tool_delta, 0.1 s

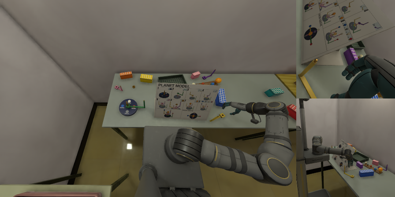R 546 627 280, 0 100 1, -61 -1 79, 42, tips 13 12 104, 17 66 105, 4 67 106. Base. Camera 752, 0 86 52, 100 0 0

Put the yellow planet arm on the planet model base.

R471487548501500520500t500500500i500500500m500500500 B500500500
